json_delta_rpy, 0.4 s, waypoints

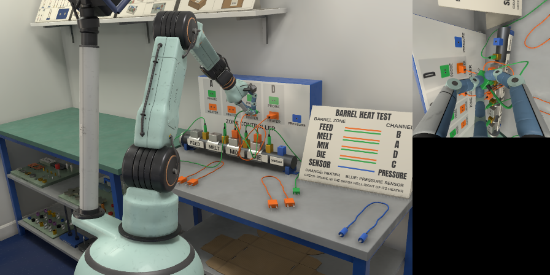R 590 124 1061, 65 -18 -74, -60 47 -65, 10, tips 0 -3 144, 16 6 145, -17 7 145. Base. Camera -674 -780 1443, 70 64 -30, 66 -75 -7

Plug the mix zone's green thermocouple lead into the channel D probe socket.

{"arm": {"position": {"x": 96.4, "y": 24.6, "z": 8.6}, "rotation": {"roll": -14.4, "pitch": -5.8, "yaw": 26.3}, "grip": 0.00, "thumb": {"thumb_x": 0.0, "thumb_y": 9.0, "thumb_z": -4.0}, "index": {"index_x": -28.0, "index_y": -8.0, "index_z": -17.0}, "middle": {"middle_x": 28.0, "middle_y": -8.0, "middle_z": -17.0}}, "base": {"forward": -0.1, "left": -0.1, "turn_left": 0.0}}
